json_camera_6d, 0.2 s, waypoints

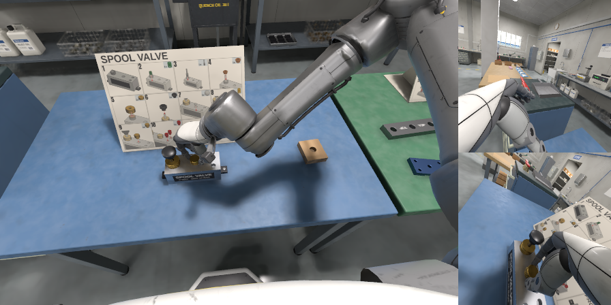R -101 16 601, 0 58 81, -89 -37 27, 14, tips 15 28 135, 17 69 136, 7 47 80, -11 44 71. L -546 -44 336, -14 -21 97, 98 8 16, 104, tips 9 10 133, 25 -112 135, 6 -113 135, -11 -113 131. Base. Head -6 54. Camera 578, 0 -59 -81
{"right": {"position": [-0.101, 0.016, 0.601], "rotation": [-0.460, 0.720, -0.519, -0.888, -0.374, 0.268], "gripper": 0.014, "thumb": [0.015, 0.028, 0.135], "index": [0.017, 0.069, 0.136], "middle": [0.007, 0.047, 0.080], "ring": [-0.011, 0.044, 0.071]}, "left": {"position": [-0.546, -0.044, 0.336], "rotation": [0.112, -0.973, -0.200, 0.984, 0.081, 0.160], "gripper": 0.104, "thumb": [0.009, 0.010, 0.133], "index": [0.025, -0.112, 0.135], "middle": [0.006, -0.113, 0.135], "ring": [-0.011, -0.113, 0.131]}, "base": [0.000, 0.000, 0.000], "head": [-0.100, 0.942]}

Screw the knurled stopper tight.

{"right": {"position": [-0.102, 0.015, 0.601], "rotation": [-0.456, 0.720, -0.524, -0.890, -0.369, 0.268], "gripper": 0.000, "thumb": [0.017, 0.044, 0.131], "index": [0.019, 0.057, 0.132], "middle": [0.007, 0.047, 0.077], "ring": [-0.011, 0.044, 0.068]}, "left": {"position": [-0.545, -0.044, 0.336], "rotation": [0.113, -0.973, -0.201, 0.984, 0.081, 0.161], "gripper": 0.104, "thumb": [0.009, 0.010, 0.133], "index": [0.025, -0.112, 0.135], "middle": [0.006, -0.113, 0.135], "ring": [-0.011, -0.113, 0.131]}, "base": [0.001, 0.001, 0.000], "head": [-0.097, 0.941]}
